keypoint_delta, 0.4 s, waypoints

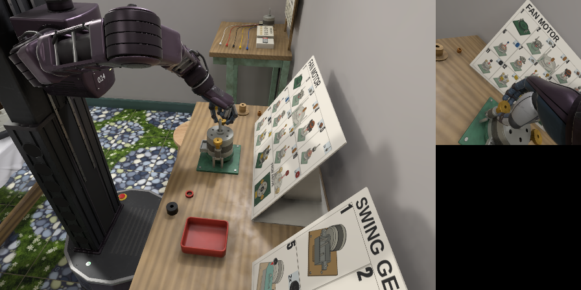R 15 466 693, 0 100 0, 99 0 -11, 22, tips 13 21 105, 20 57 105, 5 56 105, -8 35 47, -18 35 43. Base. Camera 578, 0 63 78, 100 0 0

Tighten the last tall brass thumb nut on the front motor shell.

R500501499500500465495500533t500497500i500503500m500504500r500499503l500499503 B500500500
